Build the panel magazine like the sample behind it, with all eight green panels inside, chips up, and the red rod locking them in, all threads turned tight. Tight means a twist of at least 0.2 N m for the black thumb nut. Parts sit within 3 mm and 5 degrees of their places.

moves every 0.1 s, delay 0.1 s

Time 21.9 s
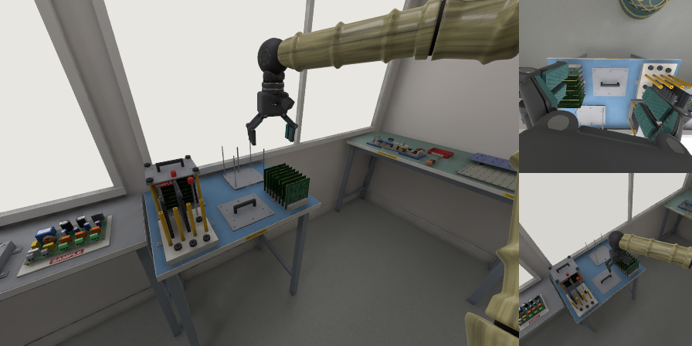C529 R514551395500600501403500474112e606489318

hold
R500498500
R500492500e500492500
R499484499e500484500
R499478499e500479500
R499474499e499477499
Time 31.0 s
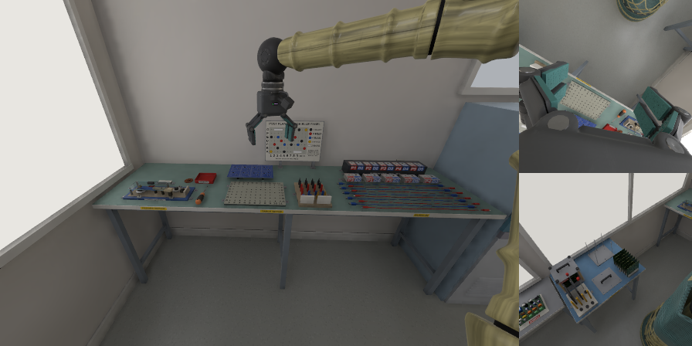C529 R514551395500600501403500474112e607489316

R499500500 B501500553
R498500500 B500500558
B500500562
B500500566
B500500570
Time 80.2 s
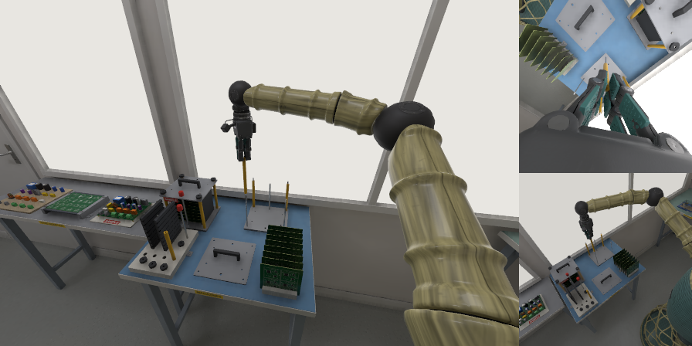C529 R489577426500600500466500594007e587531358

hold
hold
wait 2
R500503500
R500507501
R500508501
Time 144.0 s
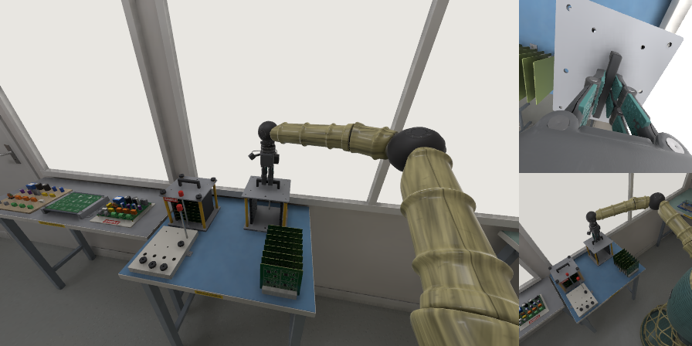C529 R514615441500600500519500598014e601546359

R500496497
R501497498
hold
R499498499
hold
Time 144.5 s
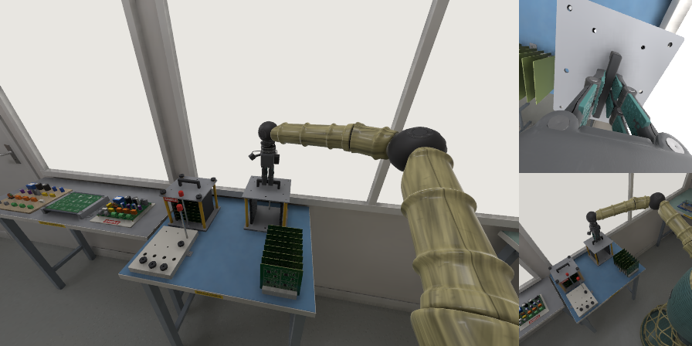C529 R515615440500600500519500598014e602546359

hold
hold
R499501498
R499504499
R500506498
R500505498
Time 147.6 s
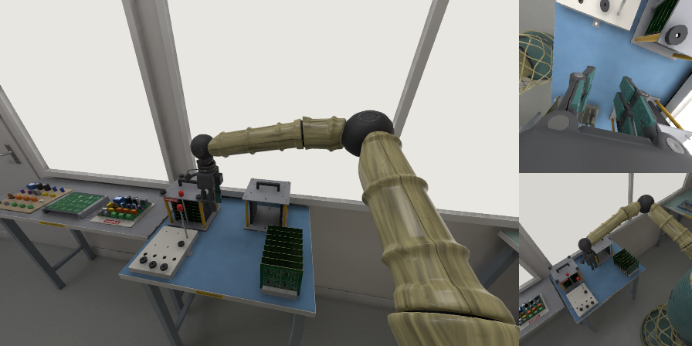C529 R456616397501600500517500599044e569537364

R451508463
R450508462
R450508462
R452511464500499500500
R455517466
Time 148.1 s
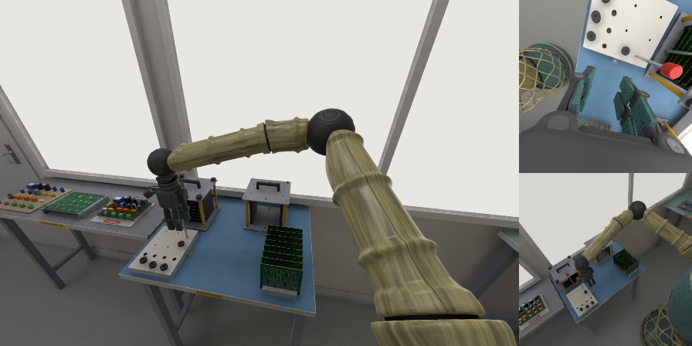C529 R429620378500600500516500599044e545536364

R464526473
R478535483
R490540492
R497542498
R500544499
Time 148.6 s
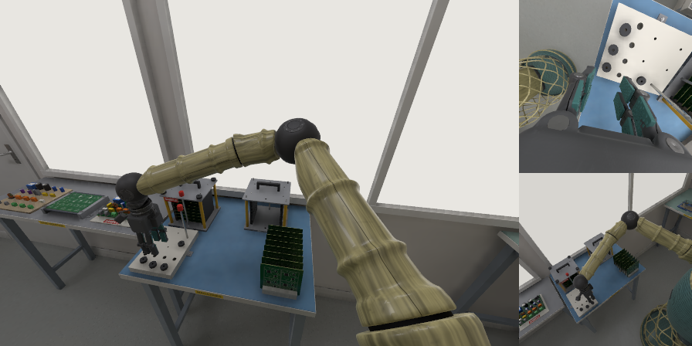C529 R413636366501600500516499599044e527543364

R500544500e497528507
R500537500e498525506
R501528500e498515503
R501516500
hold
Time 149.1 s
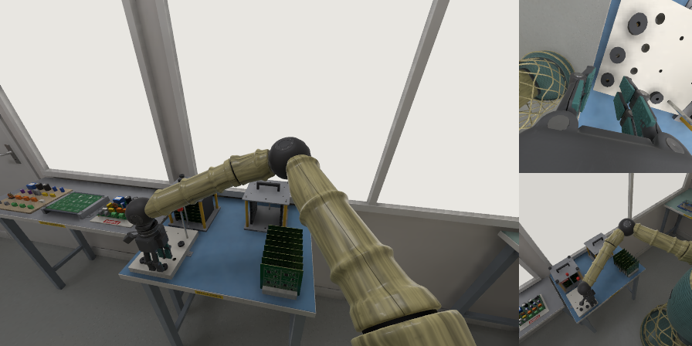C529 R413657366501600500516500599044e524555366

hold
hold
hold
R500500499
hold
hold
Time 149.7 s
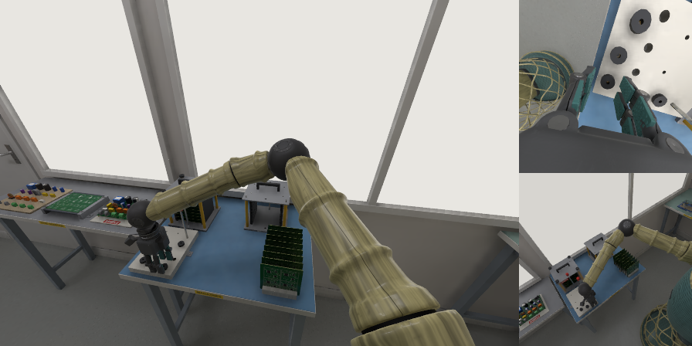C529 R413658366500600500516499599044e524556366

R501500500
hold
R500500500
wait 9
R499504502
R498509504
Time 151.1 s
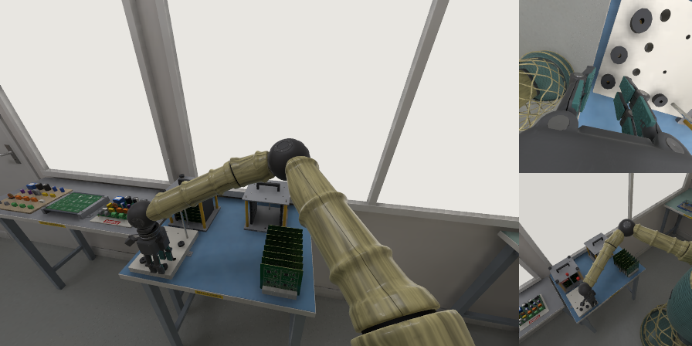C529 R413658366500600500515499599044e524556366

R498511503
R499510501
hold
hold
R499500500500500500460
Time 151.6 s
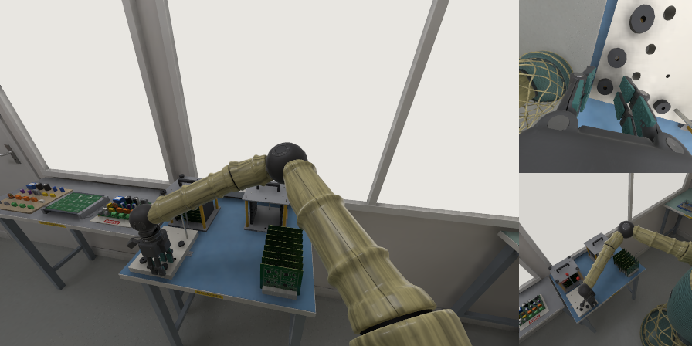C529 R413663367500600500516500599044e523559367

R499500500500500500460
R500500500500500500460
R500499500500500500470
R500500499
R500500499
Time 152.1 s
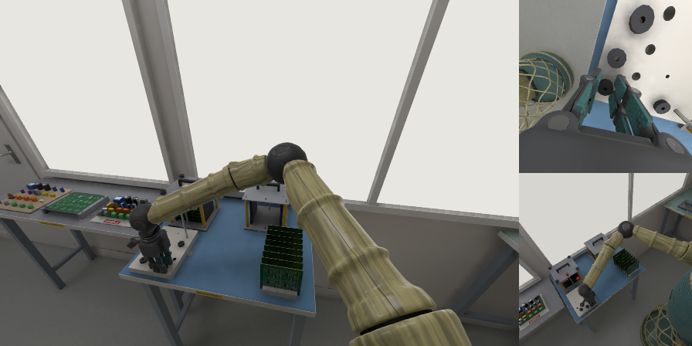C529 R412663367500600500516500599024e523559367

hold
hold
R500491501
R502482502500499500500
R506473507500497500500
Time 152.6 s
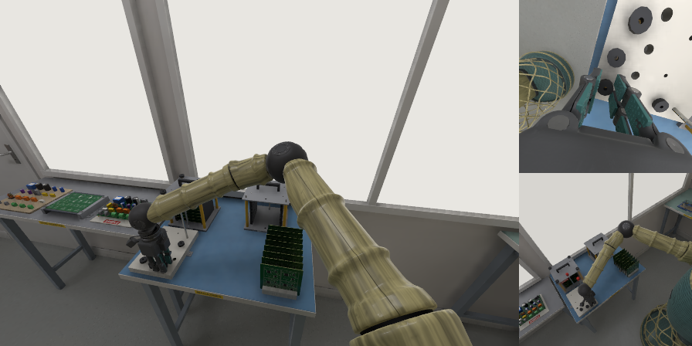C529 R413660367500600500515500599024e523558366

R513469514500494500500
R522469527499489500500
R531474537499484500500
R536478543500482500500
R537479544500482500500
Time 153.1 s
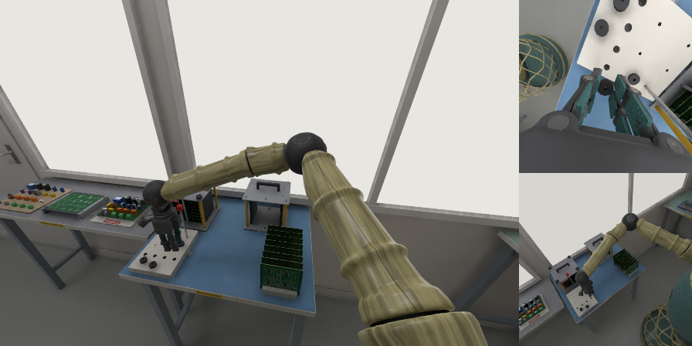C529 R424646380500600500496500600024e535552368

R537480544500482500500
R537481544500482500500
R537481544500482500500
R537480544501482500500
R537480543501482499500
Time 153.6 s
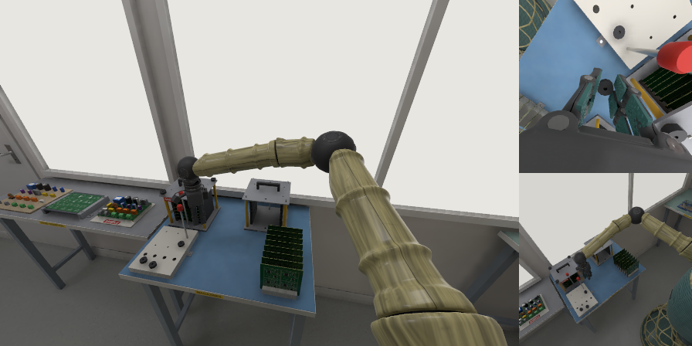C529 R444635403499600499463500593024e555551369

R537481543500482499500
R535481543500482500500
R536481544500482500500
R536481543501482500500
R536480542501482500500
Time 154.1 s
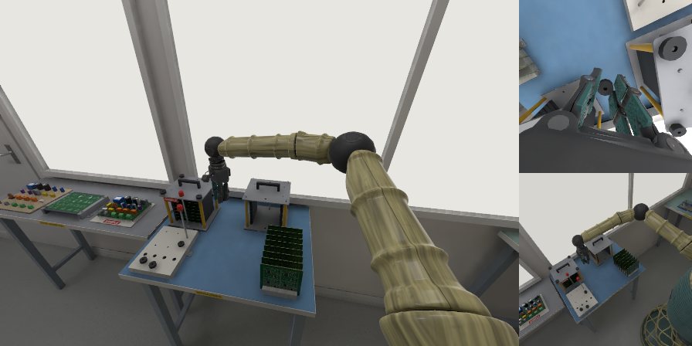C529 R464624427500600499434500575024e567552369

R536480542501482500500
R536480544500482499500
R535481543500482499500
R535481543501481500500
R535481542501482500500
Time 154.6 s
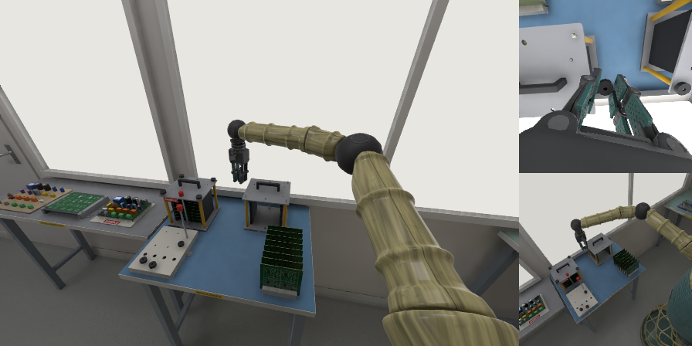C529 R484614450500600499413500549024e572553368

R533483539501484500500
R522492526501489499500
R510501513501494499500
hold
R499501500
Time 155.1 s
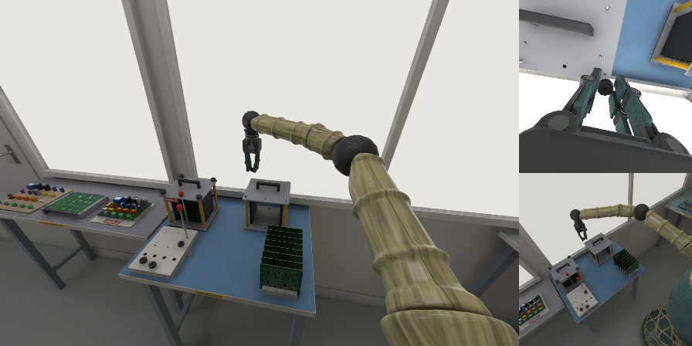C529 R497609464500600500405500530024e570554369

hold
hold
hold
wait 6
R500507499
R500515498
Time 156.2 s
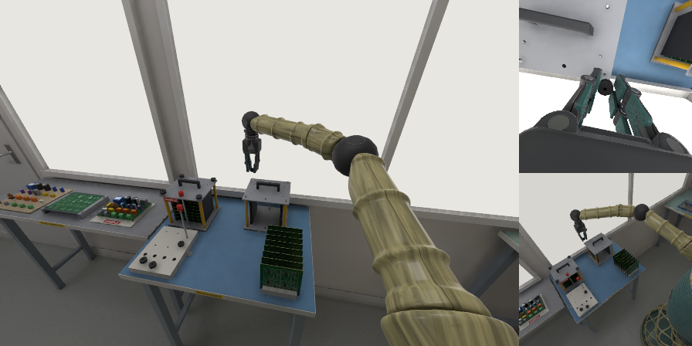C529 R496609464500600500405500530024e570555369

R501518499
R501516499
R500512499
R499509499
R499506499
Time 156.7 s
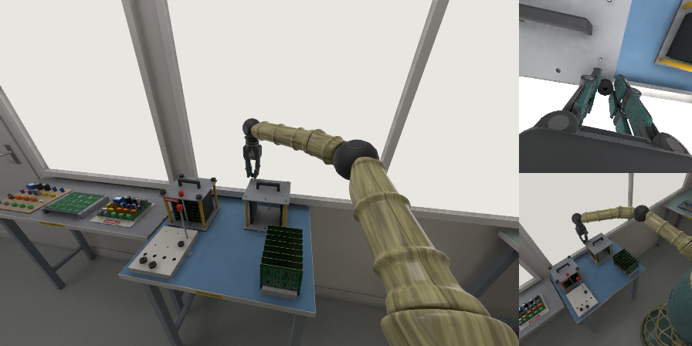C529 R497617464500600500405500530024e571558370

R500505499
R500503500
hold
hold
R499499499
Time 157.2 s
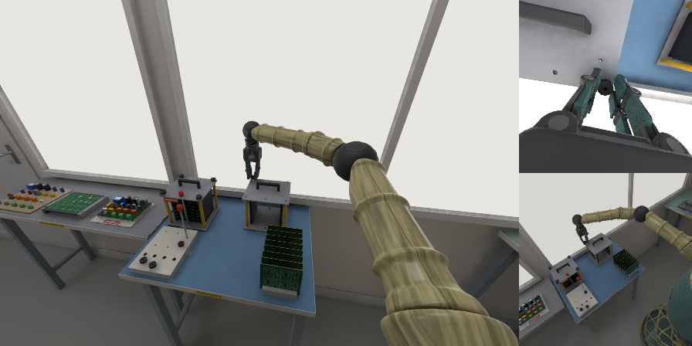C529 R497620464500600500405500530024e572559370

hold
hold
R499502500
R499505500500503500500
R499504499500521500500e495483497
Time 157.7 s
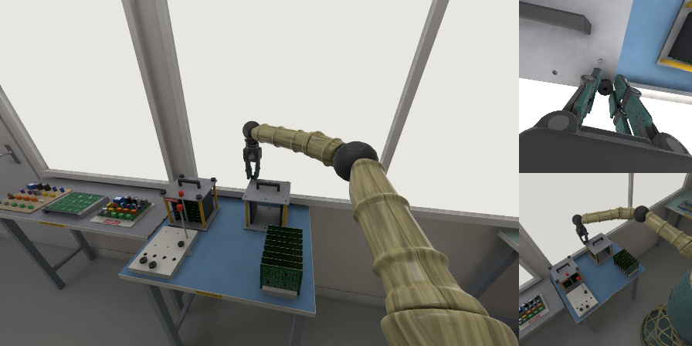C529 R497620464500600500405500530024e572559370

R499501499500541500500e487464494
R499501499500551499500
R500501499500553498500e491484497
R500501499500553499500
R500501499499552500500
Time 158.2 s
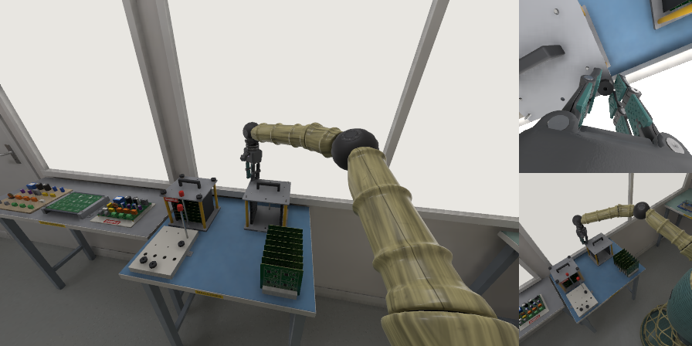C529 R497621464500600501446499584024e568549368

R501501498499547500500
R502501498499529499500
R502501498499511499500
hold
hold
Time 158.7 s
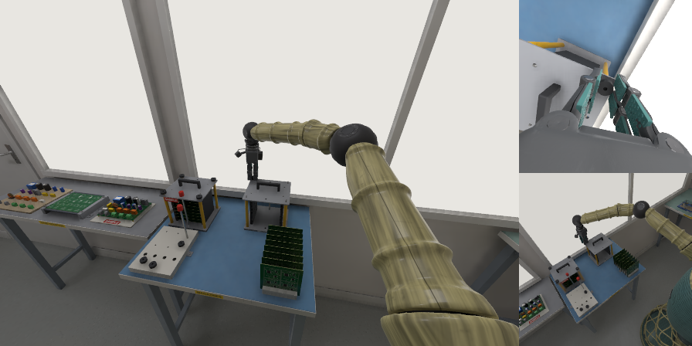C529 R497621464500600501507500600024e566546367

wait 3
R503501496499500499510
R504501495499500499503
R503501497
R501500499
R492500500
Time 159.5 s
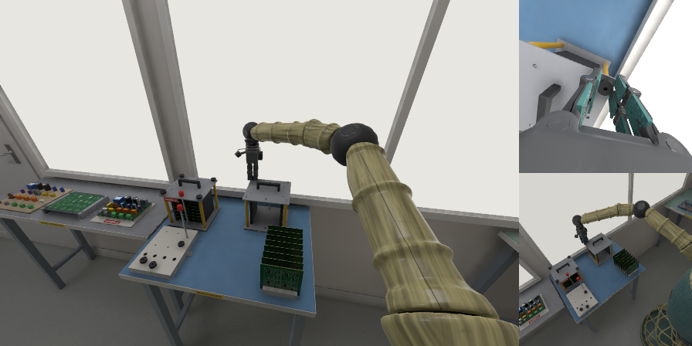C529 R497621464500600501508499600024e566546367

R483500500
R483500499
R493500496
R508499495
R519499495
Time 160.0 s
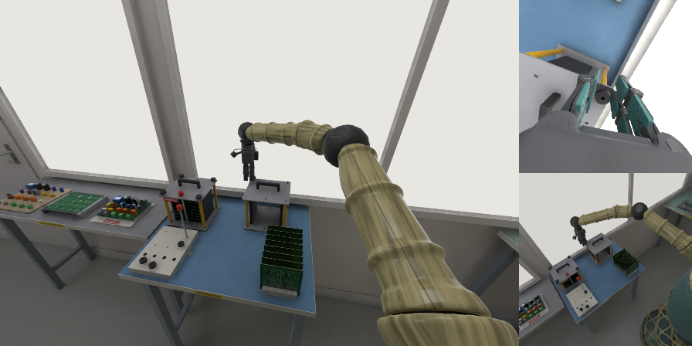C529 R492621464501600500508500600030e562547368

R524499495
R524499495e519494497
R517499499
R506499501
R493499501
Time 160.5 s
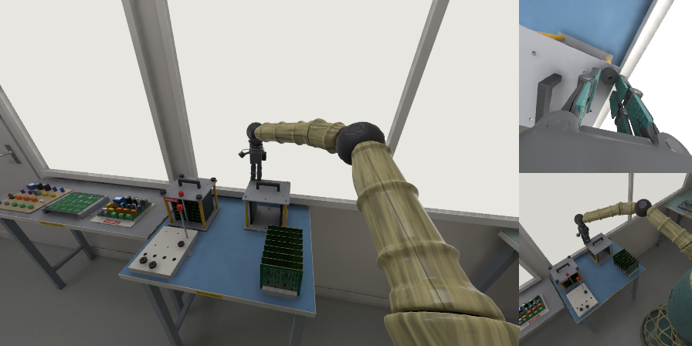C529 R501621464500600500508500600028e570545367

R482500502
R476500502
R476500501
R484499498
R496499496
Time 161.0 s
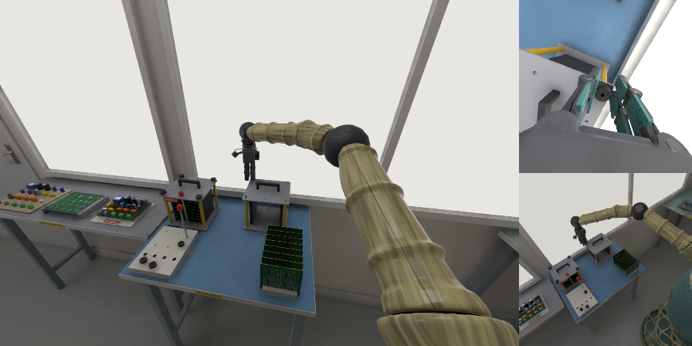C529 R492621464501600499508501600027e562547368

R509499497
R517499498
R515499498
hold
hold
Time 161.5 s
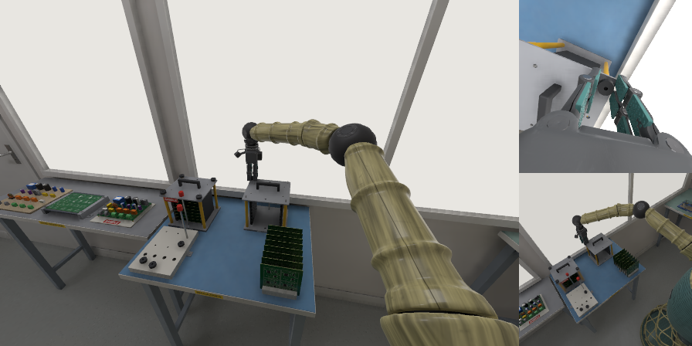C529 R496621464500600500508500600028e565546367

R500500499
R501500499
hold
R500500499
hold
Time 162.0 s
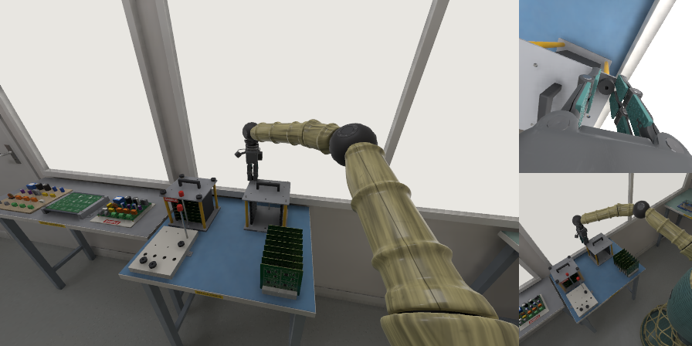C529 R497621464500600500508500600028e566546367

hold
R500499501
R498499503
R490499503
R482499502
R484499499
R494499497
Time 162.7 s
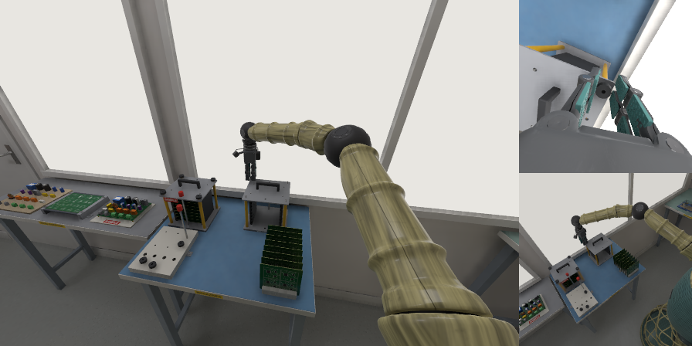C529 R493621465500600499508501600028e561547368

R509499496
R520499496
R525499496
R524499497
R516499500
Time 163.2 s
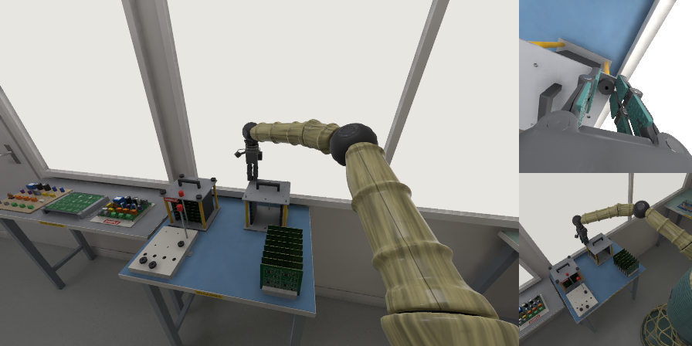C529 R498621463500600500507500600029e567546367

R505499502
R492499503
R481500503
R474500502
R474500502
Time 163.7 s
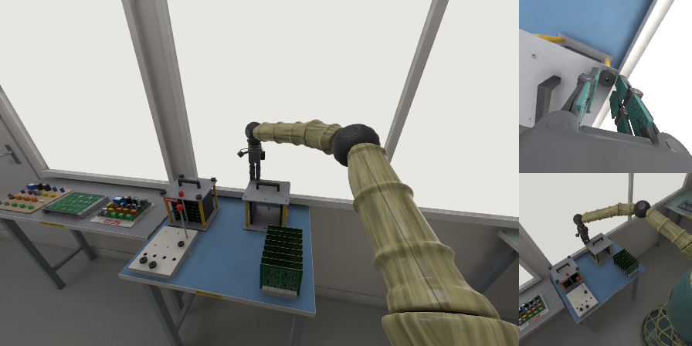C529 R498621464500600499507501600029e566547368

R483500499
R495499497
R509499496
R519499496e517493497
R525499496e520492497
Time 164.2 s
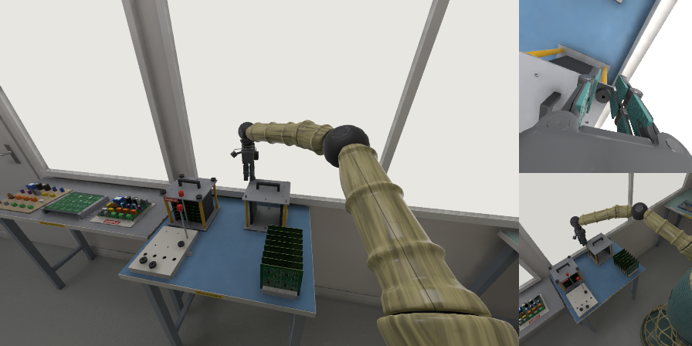C529 R493621464501600500507500600029e563547368

R525499497
R516499500
R505499502
R491499503
R480500503
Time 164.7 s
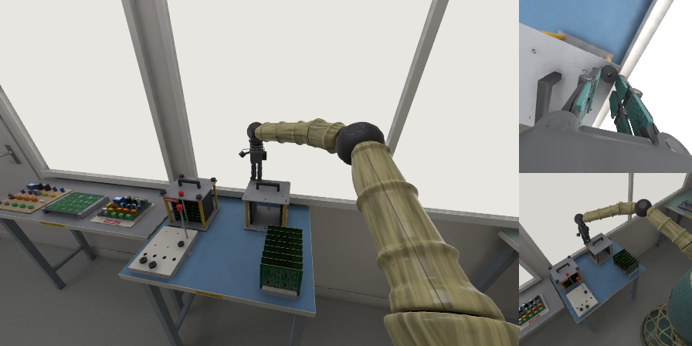C529 R502621464500600500508500600028e569545367

R474500503
R474500502
R483500499
R495500497
R509500496
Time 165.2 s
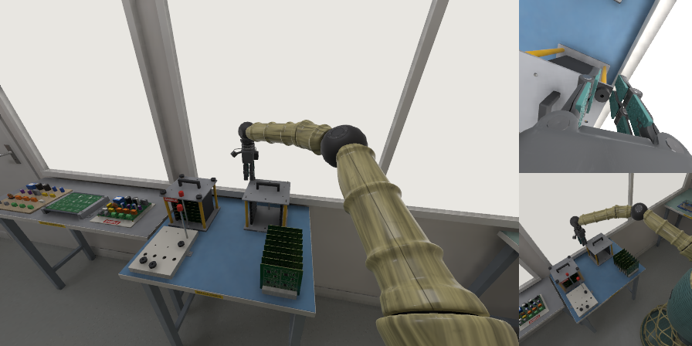C529 R492621465501600499508501600027e560547368

R520499496
R525499496
R525499497
R516499500
R505499502
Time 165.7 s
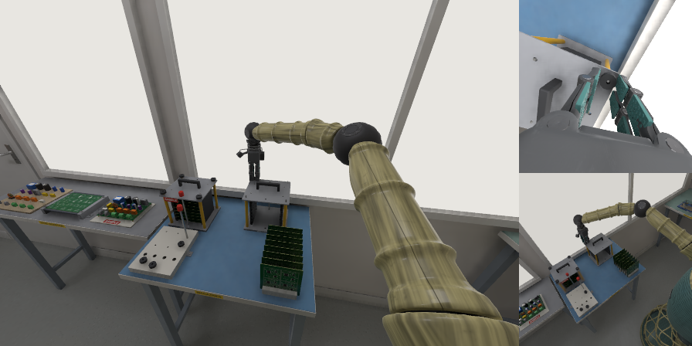C529 R500621463500600500508500600028e569545367

R491500501
R482500500
R485500500
R493500500
hold
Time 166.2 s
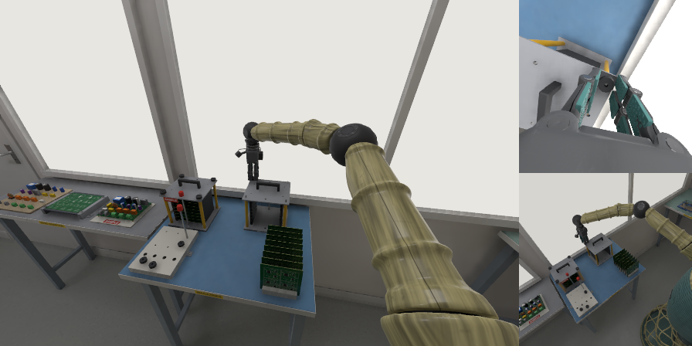C529 R497621464501600499508500600027e566546367

hold
hold
R498499499
hold
R499498499
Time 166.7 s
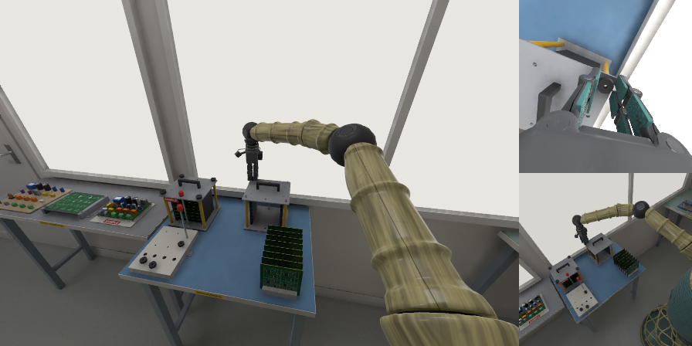C529 R497621464500600500508500600027e565546367

hold
hold
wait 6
R501500500
hold
hold
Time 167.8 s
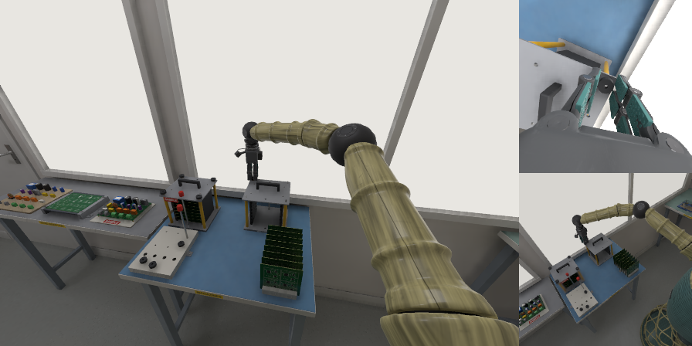C529 R497621464500600500508500600027e565546367

hold
R499500501
R498500502
R489500502
R481499501
R483499499
